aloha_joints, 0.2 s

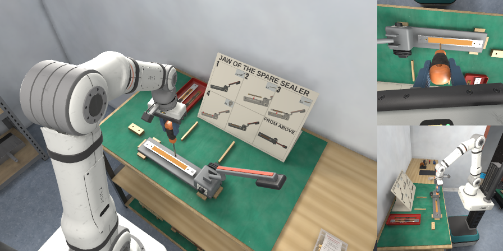R joints -14 11 121 -3 50 10, 461 92 249, -1 -4 -100, -11 99 -4, 31. Torso joints 532. Base. Camera 31 -288 978, 51 36 -78, 55 -84 -3
[-0.247, 0.189, 2.104, -0.051, 0.867, 0.174, 0.28, 0.532, 0.000, 0.000, 0.000]

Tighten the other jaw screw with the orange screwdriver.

[-0.181, 0.170, 2.127, -0.055, 0.855, -0.347, 0.20, 0.532, 0.000, 0.000, 0.000]
